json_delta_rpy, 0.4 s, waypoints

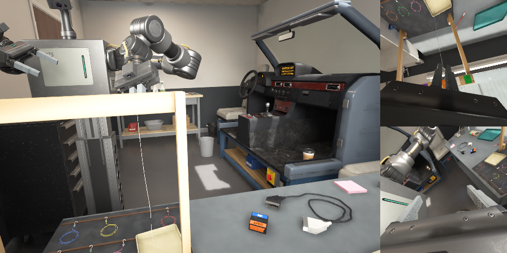R 318 2 504, -8 86 -50, 91 -14 -38, 110. L 665 367 382, 72 4 -70, 28 90 34, 8. Camera 1174 427 452, -96 13 -24, 14 99 -3

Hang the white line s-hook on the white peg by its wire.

{"right": {"position": {"x": -0.1, "y": -0.2, "z": 0.1}}, "left": {"position": {"x": 56.7, "y": 27.0, "z": 22.5}, "rotation": {"roll": -17.1, "pitch": 6.9, "yaw": 17.7}}}
